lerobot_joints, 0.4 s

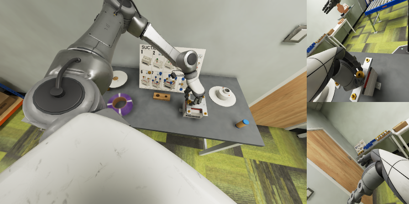R joints 165 90 112 140 -61 -88 -115, 378 -479 326, 94 30 -17, 31 -95 6, 104, tips 9 -10 133, 25 112 135, 7 113 135, -11 113 131. L joints 88 56 -111 103 -40 34 102, 501 81 120, -1 0 -100, 23 97 -1, 17, tips 15 -31 134, 26 -65 135, 6 -65 135, -11 -47 60. Torso joints 780. Base. Head 38 57. Camera 110 42 616, 43 34 -84, 62 -79 0
{"right_j1.pos": 165.3, "right_j2.pos": 89.9, "right_j3.pos": 112.1, "right_j4.pos": 140.1, "right_j5.pos": -60.8, "right_j6.pos": -88.4, "right_j7.pos": -115.3, "right_grip.pos": 100, "right_thumb_x.pos": 8.8, "right_thumb_y.pos": -10.0, "right_thumb_z.pos": 133.1, "right_index_x.pos": 24.9, "right_index_y.pos": 112.2, "right_index_z.pos": 134.9, "right_middle_x.pos": 6.5, "right_middle_y.pos": 112.7, "right_middle_z.pos": 135.3, "right_ring_x.pos": -11.4, "right_ring_y.pos": 113.1, "right_ring_z.pos": 131.3, "left_j1.pos": 88.2, "left_j2.pos": 56.1, "left_j3.pos": -111.0, "left_j4.pos": 102.7, "left_j5.pos": -39.9, "left_j6.pos": 33.7, "left_j7.pos": 101.7, "left_grip.pos": 16, "left_thumb_x.pos": 15.5, "left_thumb_y.pos": -31.5, "left_thumb_z.pos": 133.7, "left_index_x.pos": 25.9, "left_index_y.pos": -64.9, "left_index_z.pos": 135.4, "left_middle_x.pos": 6.4, "left_middle_y.pos": -64.6, "left_middle_z.pos": 135.0, "left_ring_x.pos": -10.7, "left_ring_y.pos": -46.7, "left_ring_z.pos": 60.5, "t1.pos": 779.8, "forward.pos": 0.0, "left.pos": 0.0, "turn_left.pos": 0.0, "pan.pos": 38.1, "tilt.pos": 56.5}

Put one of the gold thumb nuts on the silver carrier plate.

{"right_j1.pos": 165.3, "right_j2.pos": 89.9, "right_j3.pos": 112.1, "right_j4.pos": 140.1, "right_j5.pos": -60.8, "right_j6.pos": -88.4, "right_j7.pos": -115.3, "right_grip.pos": 100, "right_thumb_x.pos": 8.8, "right_thumb_y.pos": -9.9, "right_thumb_z.pos": 133.1, "right_index_x.pos": 24.9, "right_index_y.pos": 112.2, "right_index_z.pos": 134.9, "right_middle_x.pos": 6.5, "right_middle_y.pos": 112.7, "right_middle_z.pos": 135.4, "right_ring_x.pos": -11.4, "right_ring_y.pos": 113.0, "right_ring_z.pos": 131.4, "left_j1.pos": 86.4, "left_j2.pos": 49.1, "left_j3.pos": -106.0, "left_j4.pos": 91.8, "left_j5.pos": -39.5, "left_j6.pos": 57.8, "left_j7.pos": 77.8, "left_grip.pos": 2, "left_thumb_x.pos": 13.0, "left_thumb_y.pos": -41.2, "left_thumb_z.pos": 131.6, "left_index_x.pos": 24.6, "left_index_y.pos": -58.0, "left_index_z.pos": 133.1, "left_middle_x.pos": 6.3, "left_middle_y.pos": -61.3, "left_middle_z.pos": 133.5, "left_ring_x.pos": -10.7, "left_ring_y.pos": -46.8, "left_ring_z.pos": 60.5, "t1.pos": 779.9, "forward.pos": 0.2, "left.pos": -0.1, "turn_left.pos": 0.0, "pan.pos": 37.9, "tilt.pos": 56.5}
